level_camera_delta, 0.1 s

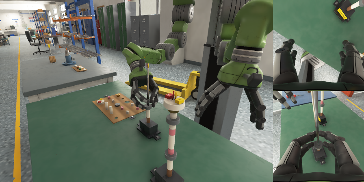R 32 270 499, 22 56 -80, -97 0 -26, 0, tips 18 -7 146, 18 6 146, -18 19 147, -18 -21 147. L 241 248 367, -13 99 -7, -96 -11 28, 126, tips 18 74 147, 18 -74 147, -18 -74 147, -18 74 147. Base. Camera 404, -2 41 91, 100 4 0

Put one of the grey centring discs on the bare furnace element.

R500500500500500500501t500502499i500497498m500495499r500506498 L500500500 B500500500
